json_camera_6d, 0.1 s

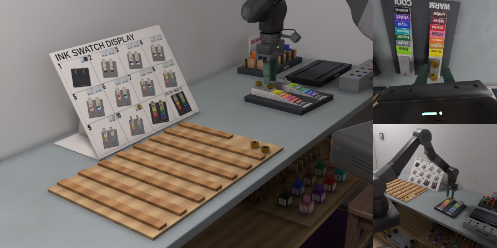R 271 -147 1642, 4 93 37, -57 33 -75, 33. Base. Camera 566, -4 -93 -37
{"arm": {"position": [0.271, -0.147, 1.642], "rotation": [0.820, 0.180, -0.543, -0.571, 0.328, -0.753], "gripper": 0.033}, "base": [0.000, 0.000, 0.000]}

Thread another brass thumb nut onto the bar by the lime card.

{"arm": {"position": [0.260, -0.153, 1.653], "rotation": [0.976, 0.040, -0.214, -0.214, 0.371, -0.904], "gripper": 0.033}, "base": [0.000, 0.000, 0.000]}
